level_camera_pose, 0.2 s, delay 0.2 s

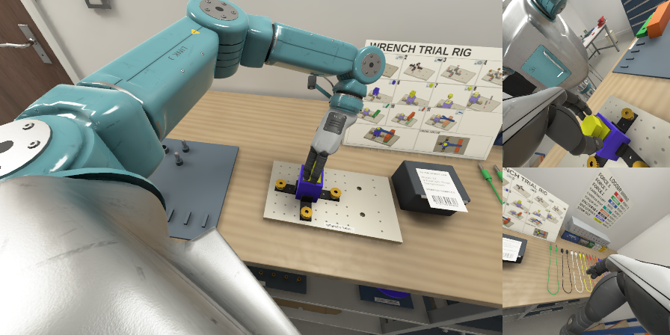R 549 174 22, 0 100 1, 76 -1 64, 96, tips 15 -12 123, 21 106 124, 4 106 125. L 146 403 341, -3 100 -4, 44 5 90, 45, tips 16 -16 125, 24 -77 126, 6 -77 125. Base. Head 50 50. Camera 519, 0 76 65, 100 0 0
R637544255500600501576499564096t500500500i500500500m500500500 L537601335497600496544505590045t500500500i500500500m500500500 B500500500 E500500

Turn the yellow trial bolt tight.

L536601335502600496454505588046 E499500
